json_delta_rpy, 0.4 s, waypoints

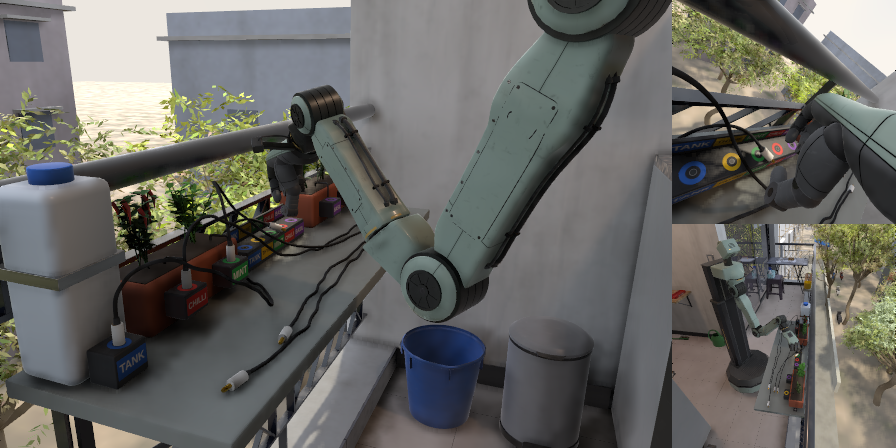R 659 -44 95, 16 -8 -98, 90 -39 18, 26, tips 22 23 129, 22 85 130, 8 52 90, -13 48 80. Base. Camera -155 613 371, 68 -68 -28, -70 -71 0

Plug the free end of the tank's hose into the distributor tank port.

{"arm": {"position": {"x": 15.5, "y": 7.6, "z": -19.3}, "rotation": {"roll": -1.5, "pitch": -2.3, "yaw": -11.1}, "grip": 0.11, "thumb": {"thumb_x": 0.0, "thumb_y": 9.6, "thumb_z": -0.8}, "index": {"index_x": 0.8, "index_y": -7.4, "index_z": 0.0}, "middle": {"middle_x": 0.1, "middle_y": -0.3, "middle_z": 0.0}, "ring": {"ring_x": 0.0, "ring_y": 0.0, "ring_z": 0.1}}}
